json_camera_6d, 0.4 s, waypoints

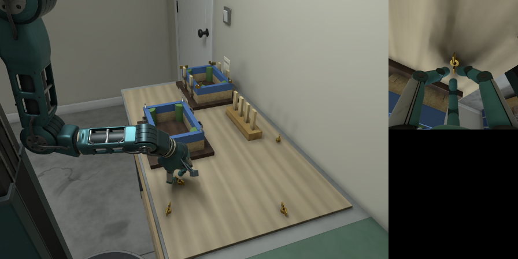R -65 151 969, -1 61 79, -97 20 -17, 18, tips 0 -18 153, 15 9 153, -15 9 152. Base. Camera 709, -2 -83 -56
{"arm": {"position": [-0.065, 0.151, 0.969], "rotation": [0.262, 0.762, -0.592, -0.965, 0.203, -0.166], "gripper": 0.018, "thumb": [0.000, -0.018, 0.153], "index": [0.015, 0.009, 0.153], "middle": [-0.015, 0.009, 0.152]}, "base": [0.000, 0.000, 0.000]}

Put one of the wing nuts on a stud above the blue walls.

{"arm": {"position": [-0.065, 0.159, 0.974], "rotation": [0.262, 0.762, -0.593, -0.965, 0.204, -0.166], "gripper": 0.018, "thumb": [0.000, -0.017, 0.153], "index": [0.015, 0.008, 0.153], "middle": [-0.015, 0.009, 0.153]}, "base": [0.000, 0.000, 0.000]}
